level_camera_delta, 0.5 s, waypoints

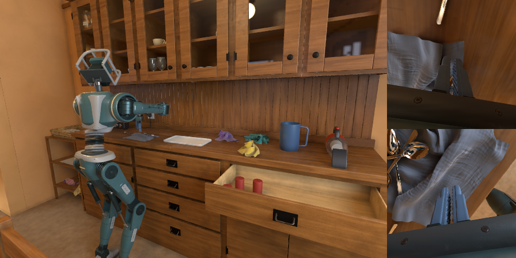R -453 343 1717, 1 100 0, 16 0 -99, 6. L -518 347 1879, 0 100 0, 56 -1 83, 6. Base. Camera 599, -1 20 98, 100 3 0

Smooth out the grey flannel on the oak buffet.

R456516490500467500502 L499516510500499500502 B500500500
